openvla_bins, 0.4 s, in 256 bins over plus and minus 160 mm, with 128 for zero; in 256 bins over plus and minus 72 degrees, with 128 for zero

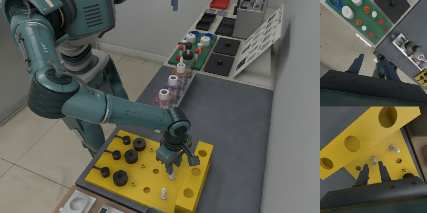R 42 193 764, 0 74 68, -68 49 -54, 29. L 68 -487 1147, 1 73 68, 9 68 -73, 56. Base. Camera 740, 0 -73 -68

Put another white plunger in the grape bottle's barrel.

128 141 139 128 128 128 67 128 128 128 128 128 128 129 128 128 128
